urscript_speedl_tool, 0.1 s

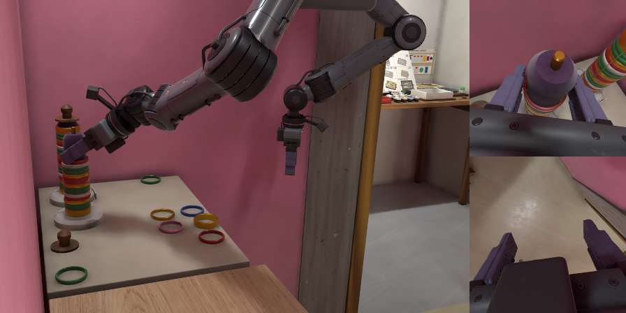R 185 480 1514, 0 100 0, 16 0 99, 94. L -355 350 1152, -81 58 13, 16 0 99, 59. Base. Camera 519, 1 29 96, 100 -3 0

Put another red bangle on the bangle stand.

speedl(in_tool([0.000, 0.000, 0.000, 0.00, 0.00, 0.00]), a=5) # right
rq_move(0) # right
speedl(in_tool([0.000, 0.000, 0.000, 0.00, 0.00, 0.00]), a=5) # left
rq_move(60) # left
set_base([0.000, 0.000, 0.00])
